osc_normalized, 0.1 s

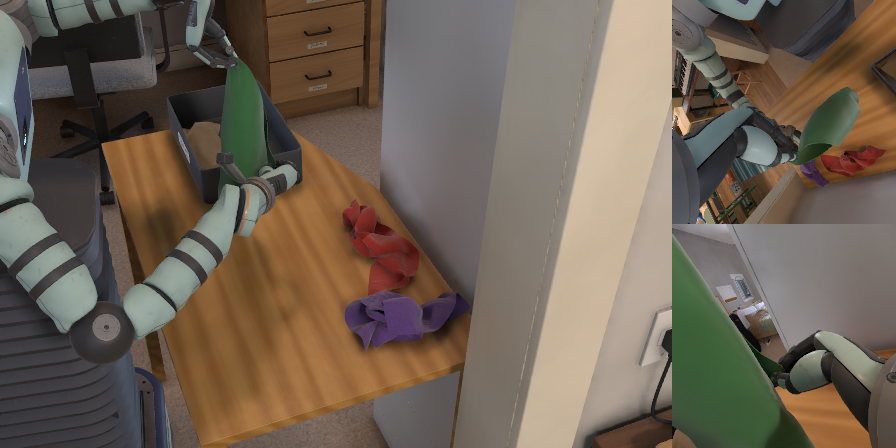R 512 -72 991, -8 94 -35, 100 9 2, 0, tips 13 34 104, 17 45 104, 4 42 105. L 453 -57 1205, 66 -6 -75, 67 50 55, 0, tips 11 -33 105, 18 -40 105, 6 -39 105. Base. Camera 367 -1332 1877, 16 76 -63, 98 -20 0

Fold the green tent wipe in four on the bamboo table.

[0.002, -0.004, 0.004, -0.011, 0.005, 0.027, 0.99, 0.000, 0.000, 0.000, 0.000, 0.000, 0.000, 0.000, 0.000, 0.000, -0.003, -0.005, -0.003, 0.020, -0.029, -0.087, 1.00, 0.000, 0.000, 0.000, 0.000, 0.000, 0.000, 0.000, 0.000, 0.000, 0.000, 0.000, 0.000]
